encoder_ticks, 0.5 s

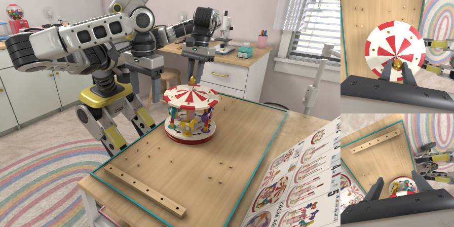R joints 128 59 -104 107 -66 103 146, 385 -270 240, 0 0 -100, -99 13 0, 76. L joints 111 12 -88 83 114 -89 -25, 419 -38 222, -3 -17 -99, -99 14 1, 27. Torso joints 221. Base. Camera 793 -739 527, -49 72 -50, 83 56 0
3509,2719,869,3266,1302,3217,3711,76,3311,2183,1042,2996,3350,1034,1767,27,221,0,0,2048

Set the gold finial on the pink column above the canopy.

3509,2719,869,3265,1303,3218,3710,76,3313,2149,1040,2959,3349,1037,1767,19,220,0,0,2048
